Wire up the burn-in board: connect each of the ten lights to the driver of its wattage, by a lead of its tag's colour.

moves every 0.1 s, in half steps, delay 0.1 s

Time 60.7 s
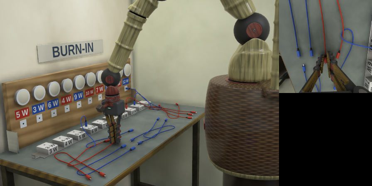C513 R469625584504600506418500558010e523465571

R472402510478518499500
R452412513465528497500
R433432514455532498500
R423452515449532502500
R422472514443532512500
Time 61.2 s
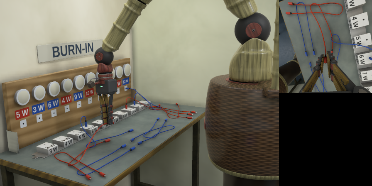C513 R458604586504598479432517571010e524460582

R420482513441534525500e483558584
R423490512441536541500e495560579
R425492512446540553500
R436500508456542560500
R443498505469542565500
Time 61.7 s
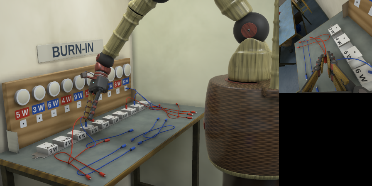C513 R438602589466573441446536576010e525473599

R450502500481544567500
R455504498491546566500
R456508497499546564500
R452512496508548561500
R446516495514550558500
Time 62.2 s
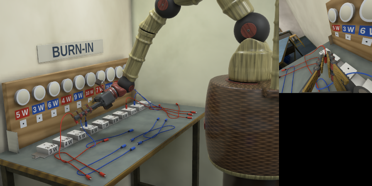C513 R425603589416533457461518590010e530492594

R442524498516542545500
R439532499513532530500
R454536500507518515500
R475536500
R492522502
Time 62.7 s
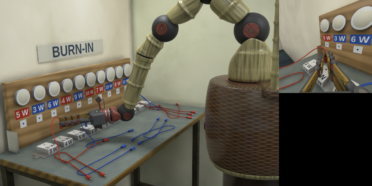C513 R411611589402510483483500599010e525510585

R500512500
hold
hold
hold
hold
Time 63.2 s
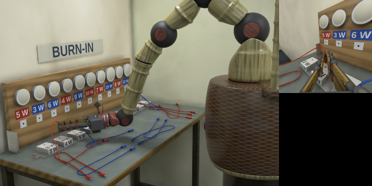C513 R410615589402509484484500599010e524514584

hold
R501496498
hold
hold
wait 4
R503500499501500503500
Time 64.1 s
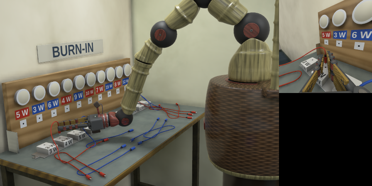C513 R410615589402509484484500599010e524514584

R502506496503502504500
R502512496
R503512499
R504510502
R504510502
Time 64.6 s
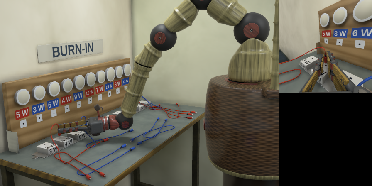C513 R410618588401508485485499599010e523518584

R504512500501500498500
R505512498
R507518499
R507526499500500496500
R510526499
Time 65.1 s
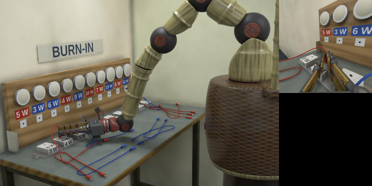C513 R410620588401507485485498599010e523520584

R510522499501500494500
hold
hold
hold
R507506499498500495500
